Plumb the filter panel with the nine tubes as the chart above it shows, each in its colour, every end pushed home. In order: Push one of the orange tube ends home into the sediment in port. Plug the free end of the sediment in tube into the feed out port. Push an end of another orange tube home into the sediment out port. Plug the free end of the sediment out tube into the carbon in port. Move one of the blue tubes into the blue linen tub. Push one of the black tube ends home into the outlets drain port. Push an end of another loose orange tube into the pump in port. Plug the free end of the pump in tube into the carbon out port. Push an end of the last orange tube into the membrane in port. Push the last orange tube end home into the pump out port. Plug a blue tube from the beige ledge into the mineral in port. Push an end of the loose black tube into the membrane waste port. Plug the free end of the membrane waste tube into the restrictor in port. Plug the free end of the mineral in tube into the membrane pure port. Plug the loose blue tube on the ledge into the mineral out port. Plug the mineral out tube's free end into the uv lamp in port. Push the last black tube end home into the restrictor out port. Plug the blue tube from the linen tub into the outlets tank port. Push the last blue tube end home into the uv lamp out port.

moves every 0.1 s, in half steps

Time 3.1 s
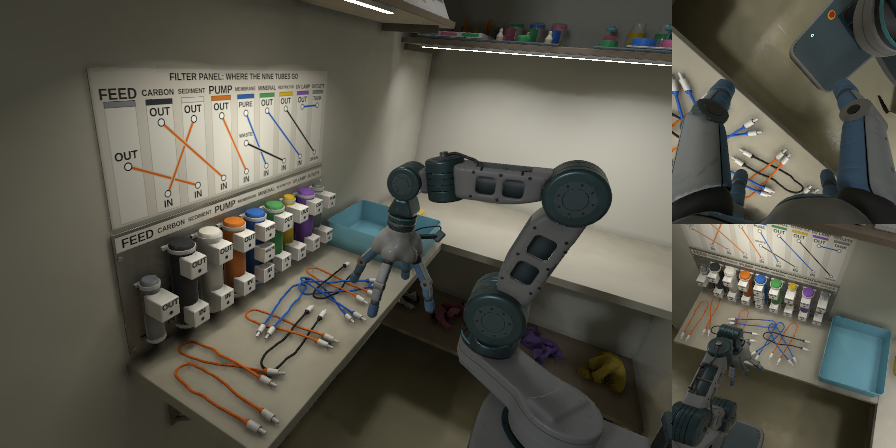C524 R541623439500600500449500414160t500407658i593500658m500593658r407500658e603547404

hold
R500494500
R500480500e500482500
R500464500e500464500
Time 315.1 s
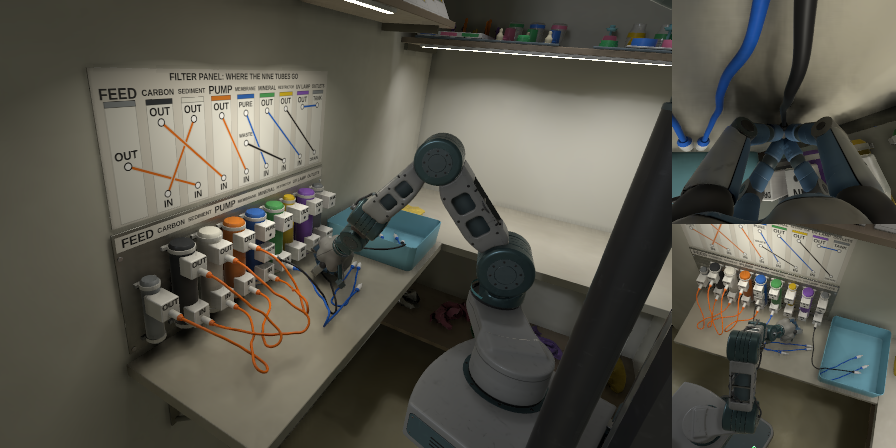C524 R502651513469572562425441531003t500486656i515500656m500508653r492500653e558547450

R503492500
R508472496500498500500
R513450490500492497500
R512428481499482494500
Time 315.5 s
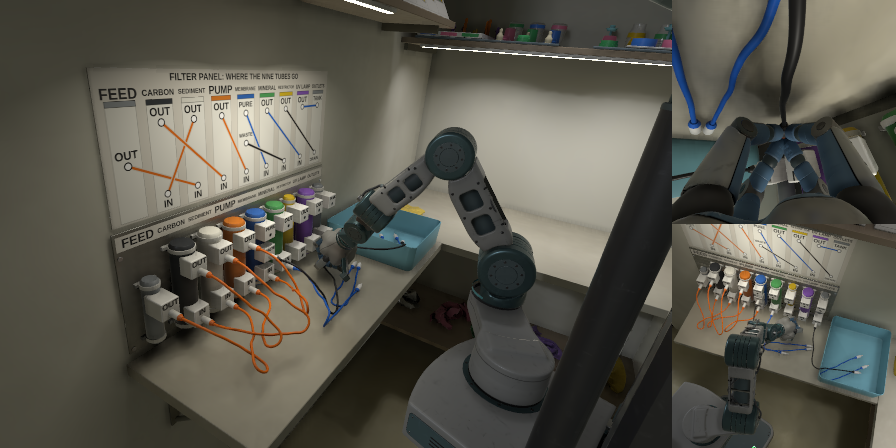C524 R504643512467573560423442528003t500486656i515500656m500508653r492500653e563544448

R511418473500470490500
R503426467500458487500
R496448466500450487500
R489478469501446488500
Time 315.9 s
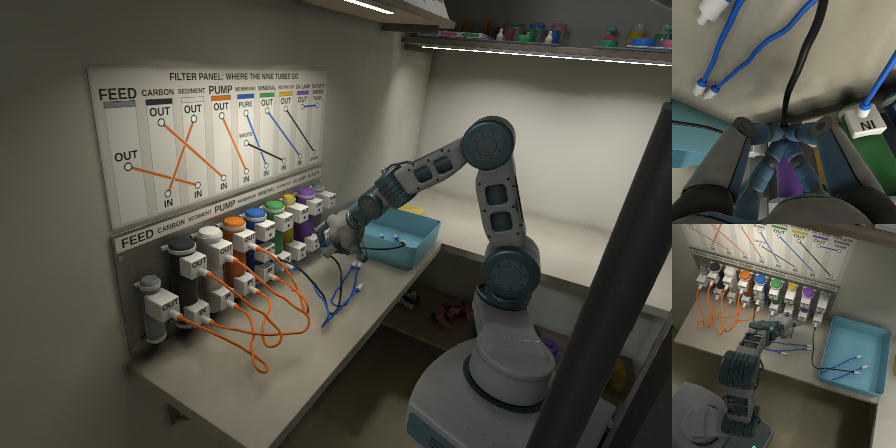C524 R504630504457576549414449502003t500486656i515500656m500508653r492500653e579536444

R486502472505446491500
R484518475505450494500
R482526481505456496500
R478522493504470498500
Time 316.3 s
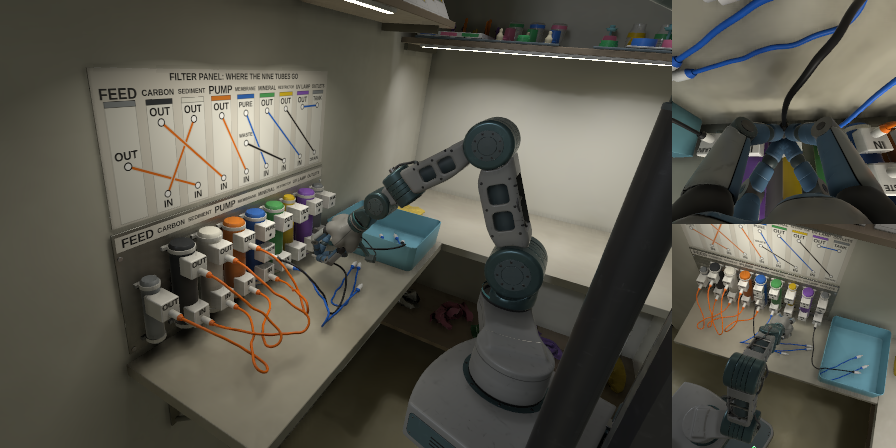C524 R500634499446576535416454471003t500486656i515500656m500508653r492500653e582537447

R478512503503484500500
R479506507
R484500508
R491500505
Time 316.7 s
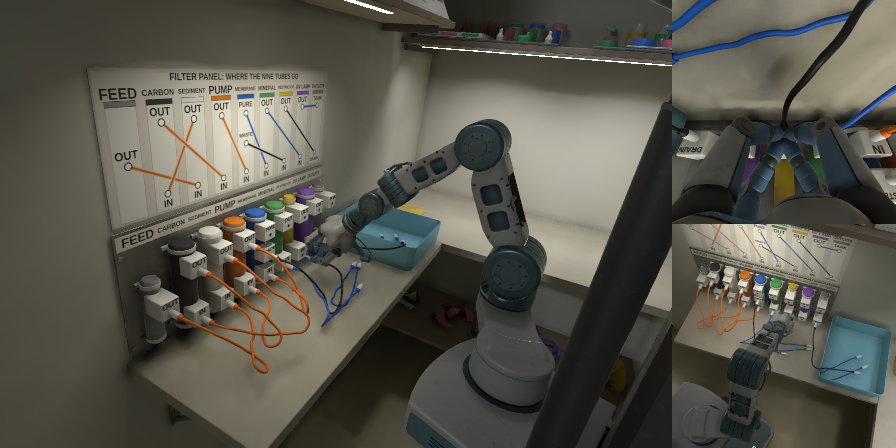C524 R496635501444576533418454467003t500486656i515500656m500508653r492500653e578538450

R495500504
hold
hold
hold
R500498500
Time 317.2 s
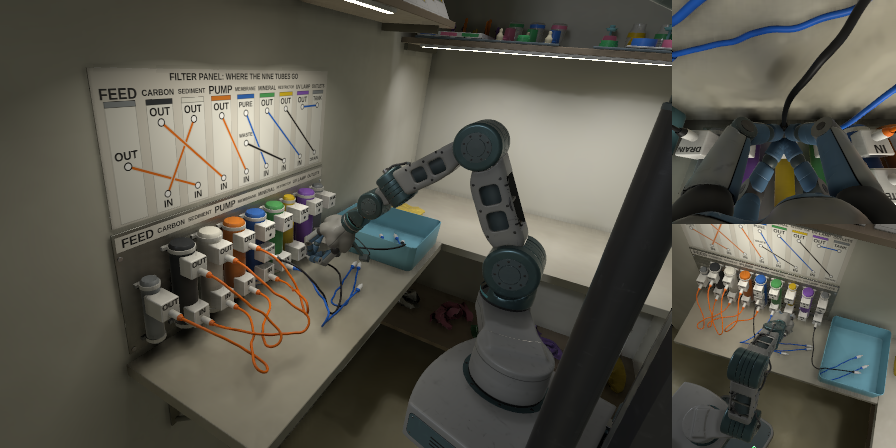C524 R495635501444576533418454467003t500486656i515500656m500508653r492500653e578539450

R497498500500498497500
R493498502
R489500504498498496500
R488500506
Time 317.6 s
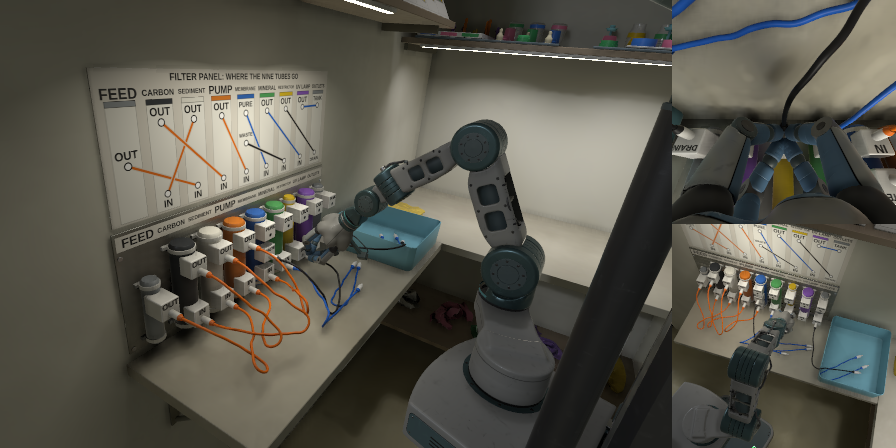C524 R494635501446578532417456466003t500486656i515500656m500508653r492500653e577539450

R489498507
R491498505
R492496504
hold
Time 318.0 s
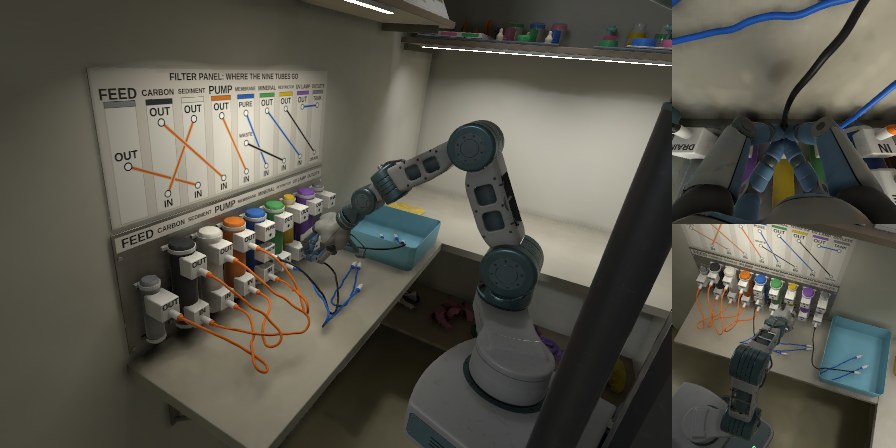C524 R493635502446578531417456466003t500486656i515500656m500508653r492500653e575539451

hold
R496496502
hold
hold
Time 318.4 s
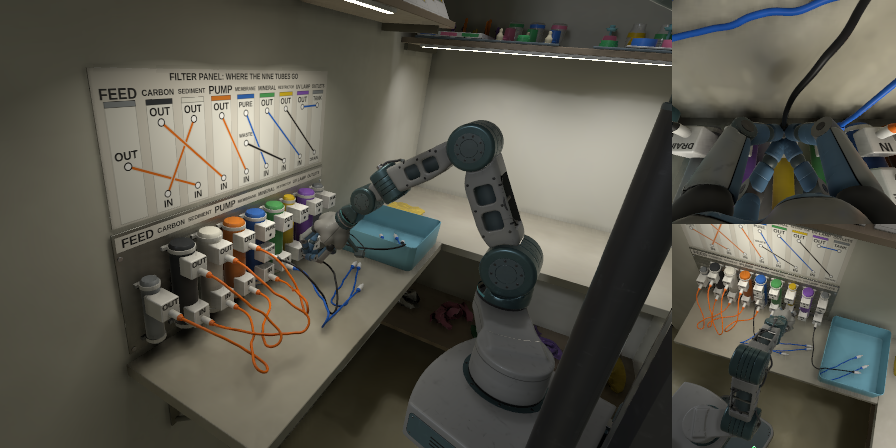C524 R492635503446578531417456466003t500486656i515500656m500508653r492500653e575539451

hold
R495500504507500513500
R492502504515500527500e509512502
R492500504520500533500e510514500
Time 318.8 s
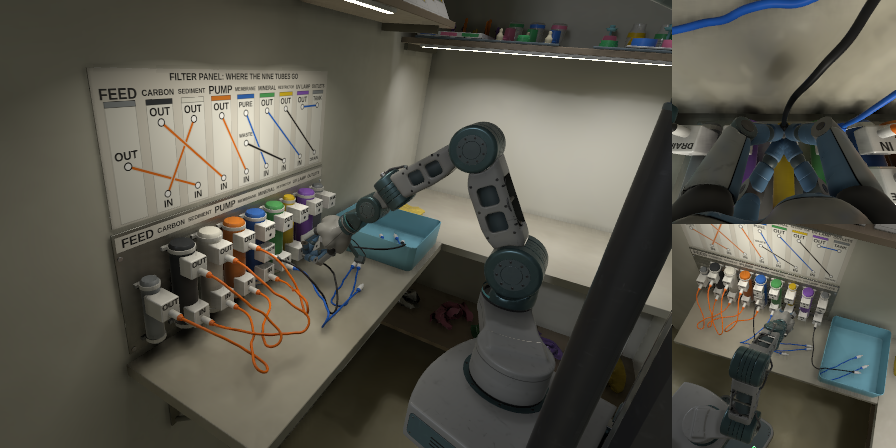C524 R492635503438570536422449464003t500486656i515500656m500508653r492500653e576540451

R492498504520498533500
R492498504520498533500
R493498502518500532500
R485496506
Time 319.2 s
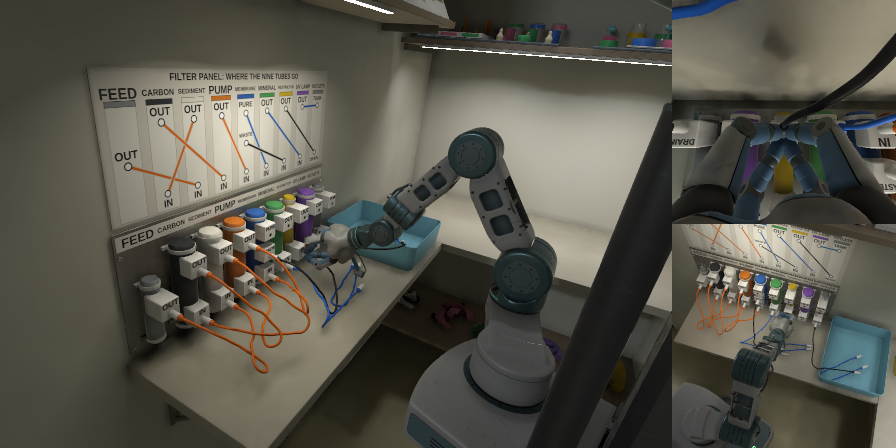C524 R492635503426551543433440457003t500485656i515500656m500508653r492500653e576543452

R474492510504500505500
R470490512500500497500
R469490514498498496500
R472490514496498495500
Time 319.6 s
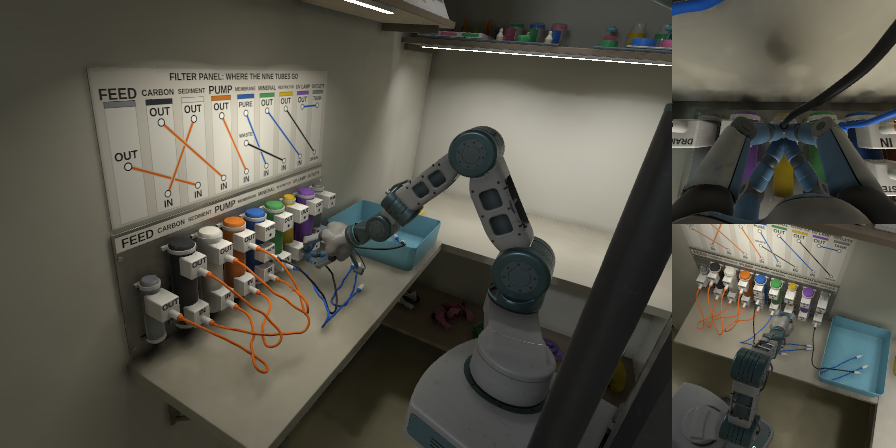C524 R491635503429557541429442459003t500485656i515500656m500508653r492500653e576543452

R473490512496500495500
R473492512500500500500
R474494510
hold
hold
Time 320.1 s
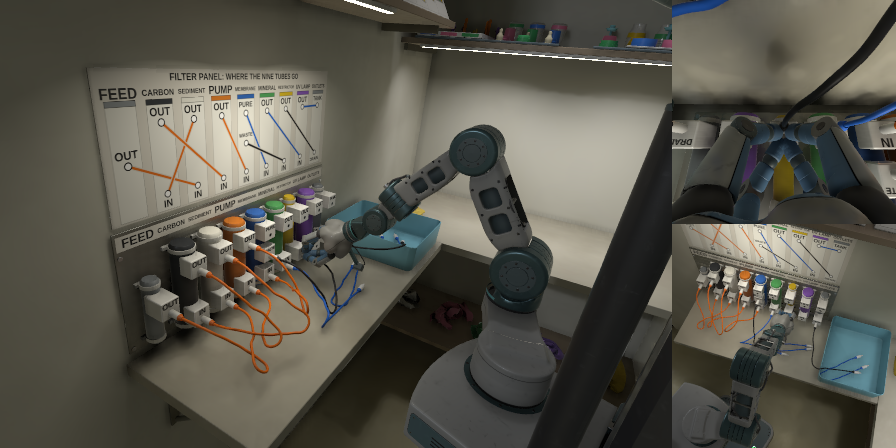C524 R491635503432561540427444460003t500485656i515500656m500508653r492500653e576542452

R478494508504498505500
R485496506502500504500
R492498504502500504500
R500498500500500503500t500534474i453500455m500461461r540500461
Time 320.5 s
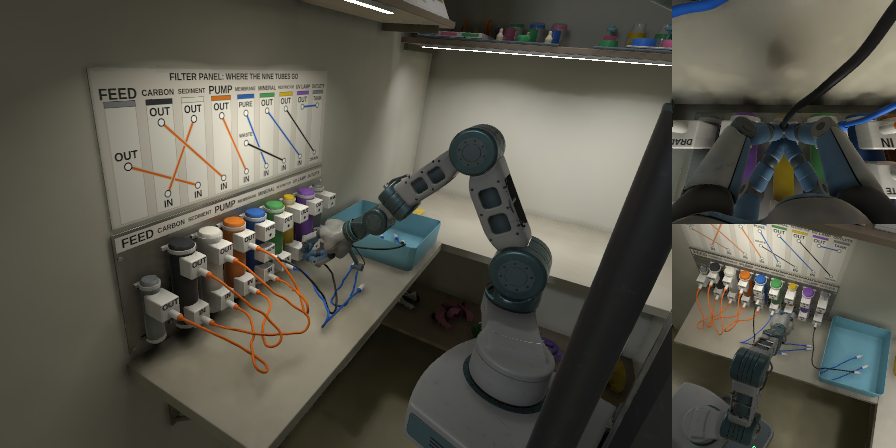C524 R491635503432561540427445460003t500485656i515500656m500508653r492500653e576541451

R503498500t500526482i462500469m500470474r530500474
R505498496500500500500t500508494i485500490m500493494r508500494
R509494495t500494500i505500500m500512503r489500503
R516486492t500492501i508500501m500514504r487500504
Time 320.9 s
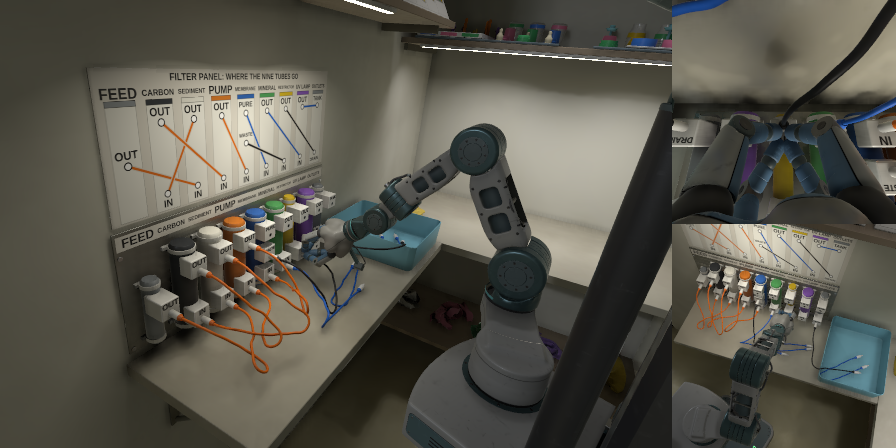C524 R492634503432561540427444460010t500483655i515500655m500513654r487500654e577541451

R525478487497502500500t500492502i509500502
R530470485494506498500t500498502i504500502m500505503r495500503
R539462482485512496500t500509496i486500494m500487494r513500494
R548452481477522494500t500504500i496500500m500497500r502500500
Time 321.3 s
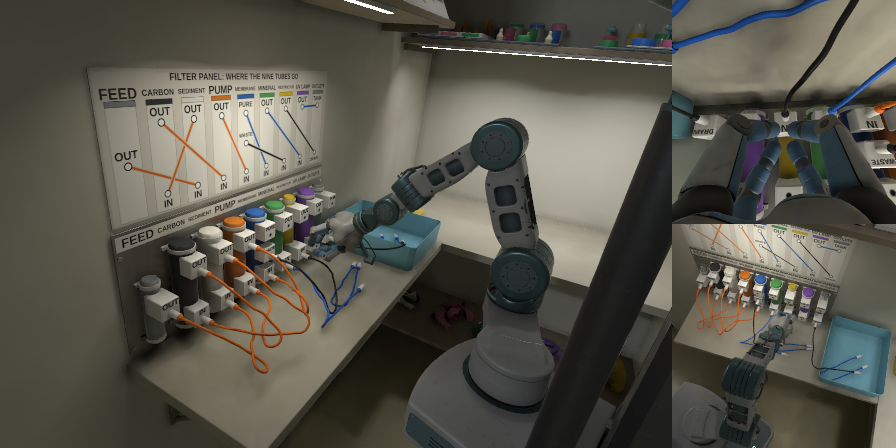C524 R499627499435565540424443470013t500483656i515500655m500515655r485500655e585537446

R553446481468530493500t500510495i485500492m500485492r515500492
R554446479463536489500t500519489i473500481m500472481r528500481
R552454482463540489500t500502499i496500499m500497499r503500499
R545464487464544487500t500501500i494500498m500494498r505500498
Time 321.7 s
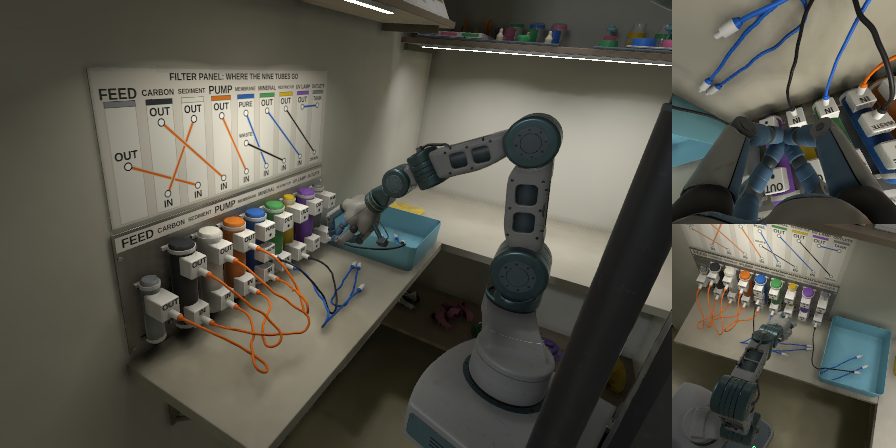C524 R511616495450579537417445506005t500487654i510500653m500511654r490500653e597532438

R535478494467546487500t500495503i504500502m500503502r496500502
R527490498470546487500t500495504i508500504m500508504r492500504
R523498500473548486500t500495503r492500504
R522502502475550486500
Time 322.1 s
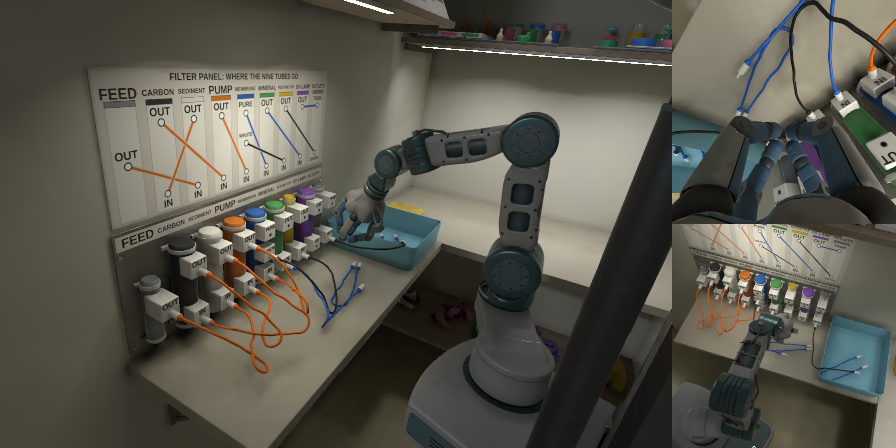C524 R518615495470590532421458545016t500482657i517500657m500518657r483500657e596532438

R522512502478550486500m500502501r498500501
R526526500481550485500
R530554498484552485500
R532576495488552483500
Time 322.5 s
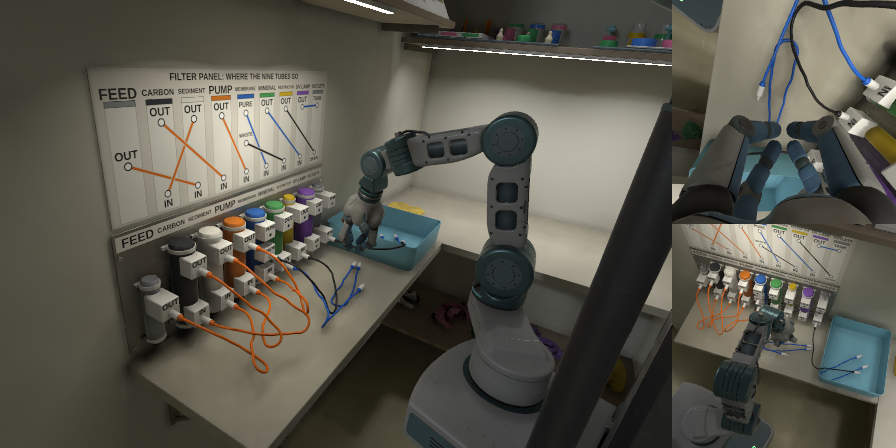C524 R524623494491596527441473576018t500482657i518500657m500519658r482500657e587533441

R533588493491550483500
R533586493492546484500e449522526
R526568492496534489500
R518544496498522493500
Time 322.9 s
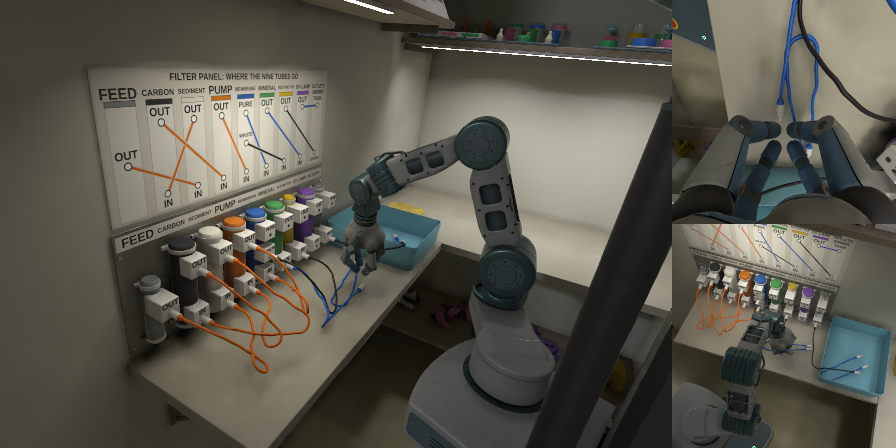C524 R531639493508597523464482591018t500481657i518500657m500519658r482500657e576537446

R508520496498510496500
R503506500
R502500501500500500500
hold
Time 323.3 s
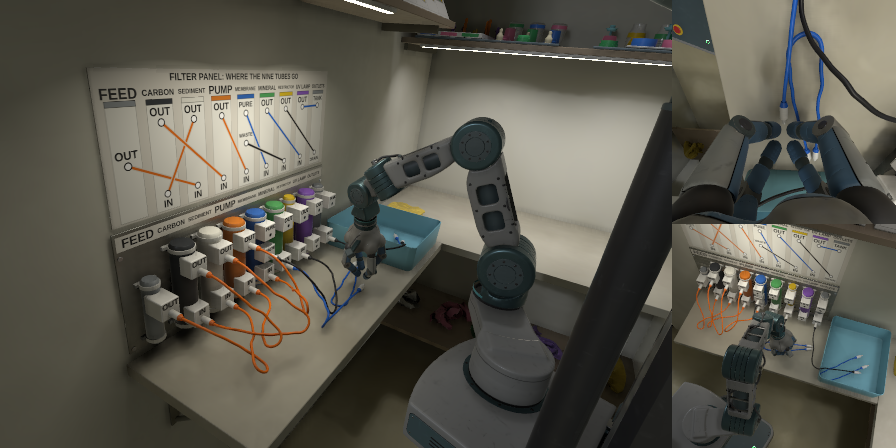C524 R532641492510597522466483593018t500481657i518500657m500519658r482500657e575537447

hold
hold
hold
R500508497505500496500t500498500i502500500m500502500r497500500
R499518494511500496500
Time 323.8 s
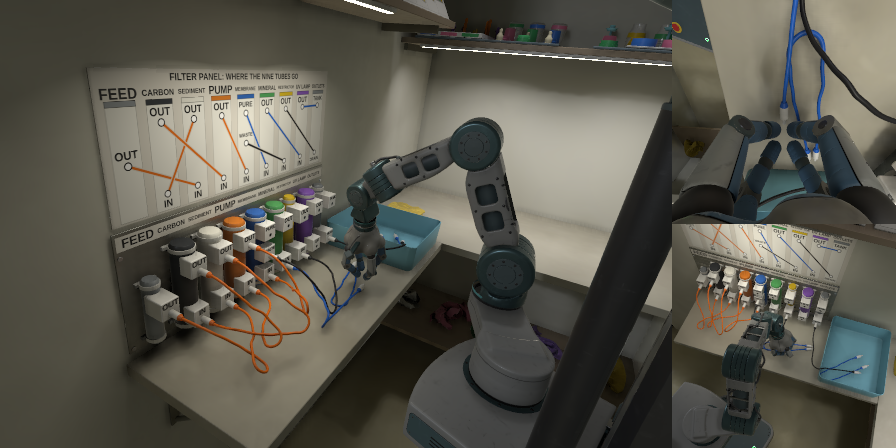C524 R532642492512596524466481592020t500481657i519500658m500519658r481500657e574537446

R497528490516500492500i502500500r498500500
R499532489520500490500
R499530492516500492500
R502526494508502496500
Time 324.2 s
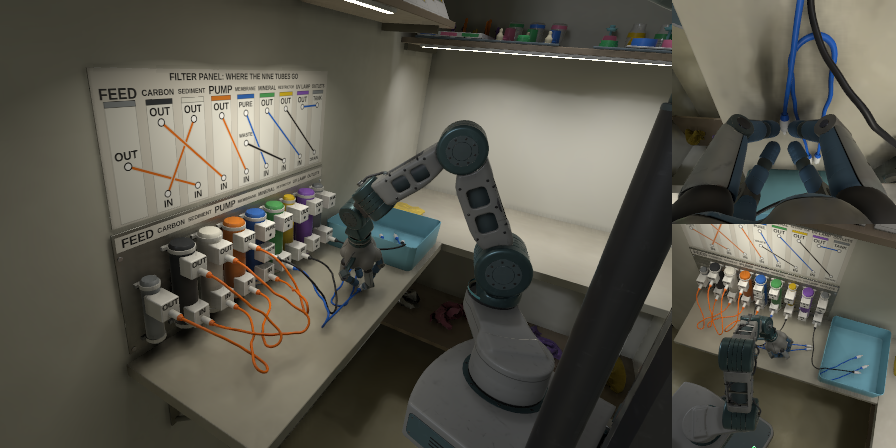C524 R531648491517592535465473590022t500480657i520500658m500521658r480500657e567539444

R506518495503508500500
R506512495500512500500
R504508495500510500500
R501508498
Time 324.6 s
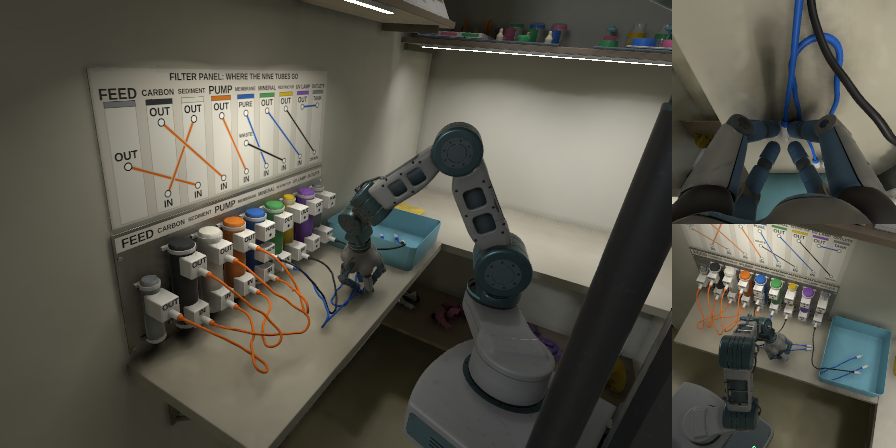C524 R532650490519592534471472591022t500480657i519500657m500521658r480500657e564540445

R503506500
R503504500i502500501
Ri503500501
hold
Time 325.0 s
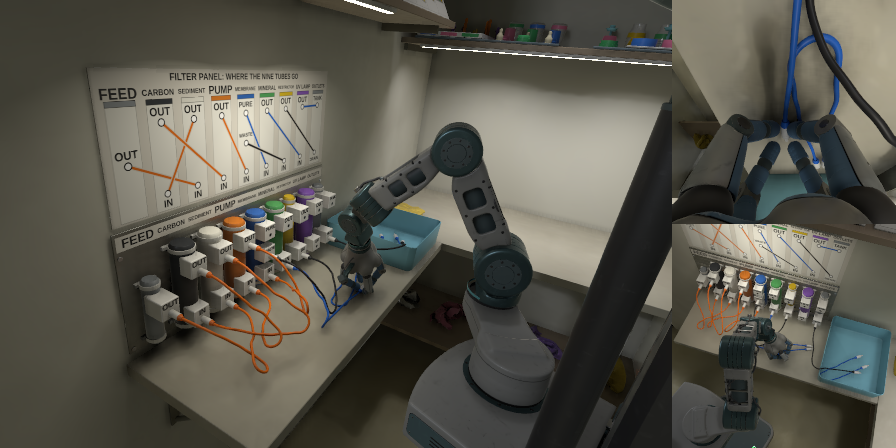C524 R532651490519592534471472591022t500480657i519500656m500521658r480500657e564541445

Ri504500502
hold
Ri504500502
Ri504500502
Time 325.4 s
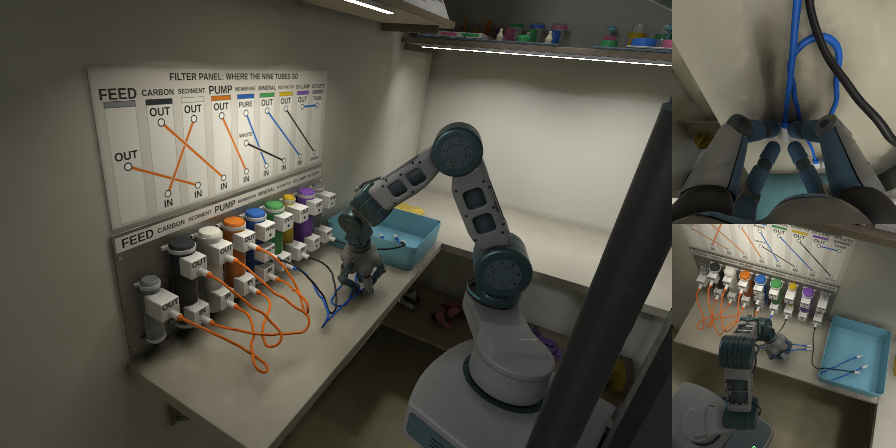C524 R532651490519592534471472591022t500480657i519500657m500521658r480500657e564541445

Ri504500502
R503504500i505500503
R500506500i503500501
R500506500i502500501
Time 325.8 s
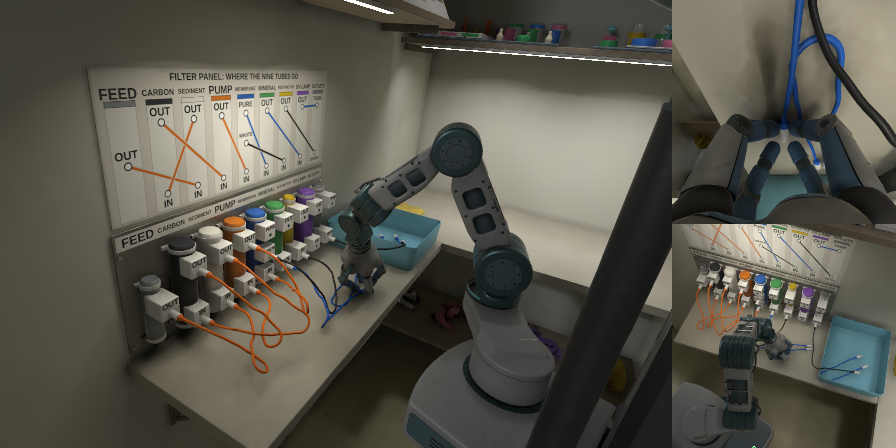C524 R532651490519592534471472591022t500480657i521500658m500521658r480500657e564541445

Rt500506497i490500496m500490495r509500496
Rt500520489i469500482m500469481r530500482
Rt500531479i454500463m500455463r544500464
Rt500533475i452500456m500460462r540500462
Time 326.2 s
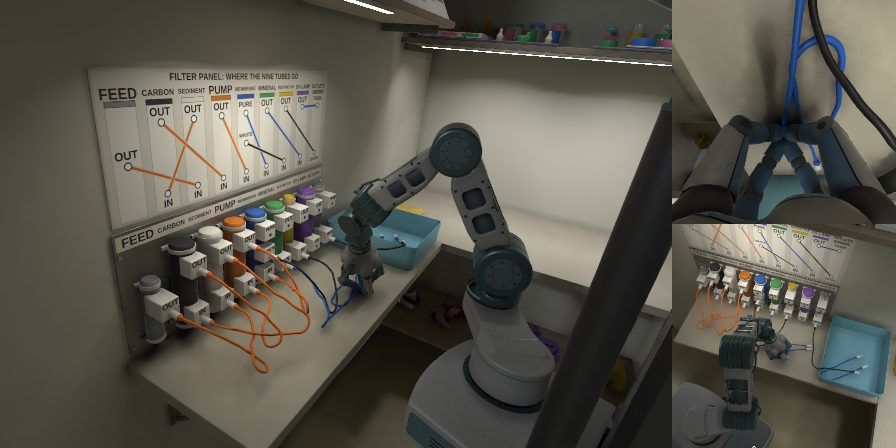C524 R532652490519592534471472591003t500485654i514500655m500508651r491500652e563541445

Rt500530477i456500458m500463464r537500464
Rt500527481i460500465m500467471r534500470
Rt500530478i457500459m500464466r537500465
Rm500464465
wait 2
R500496500
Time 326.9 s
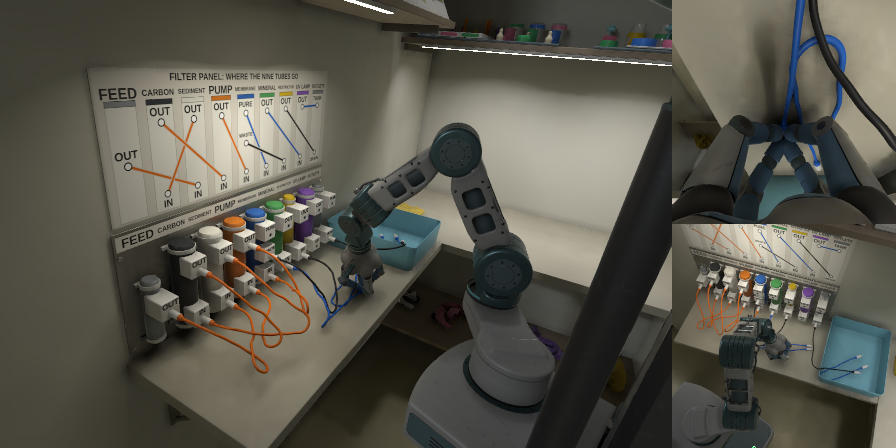C524 R532652490519592534471472592003t500485654i514500655m500507651r491500652e563541445

R500490500
R503474500t500528479i459500462m500466468r535500468
R505460496499502504500t500524484i464500470m500471476r530500475
R512460491496502512500t500519488i470500478m500477483r524500482
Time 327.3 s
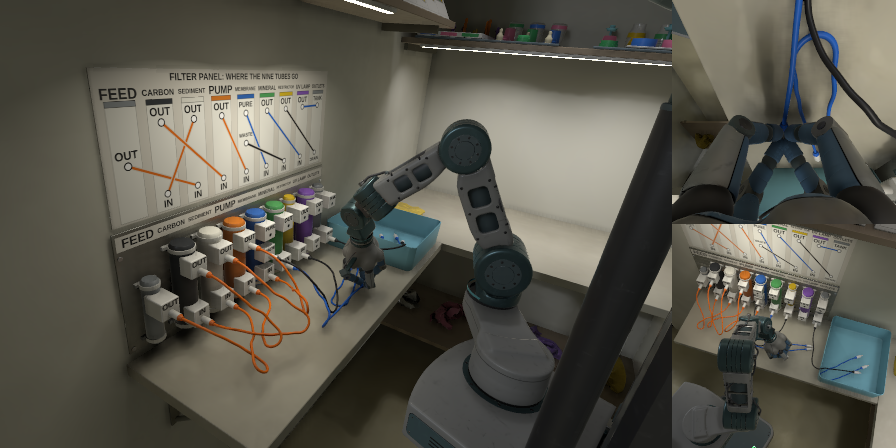C524 R533645489517593534472472592003t500485654i514500655m500508651r491500652e567539444

R523468487491502518500t500514492i477500485m500484489r517500489
R531478483487502523500t500512493i479500487m500486491r514500491
R532486479486502527500t500515492i477500485m500483489r517500489
R534490476485502529500t500515492
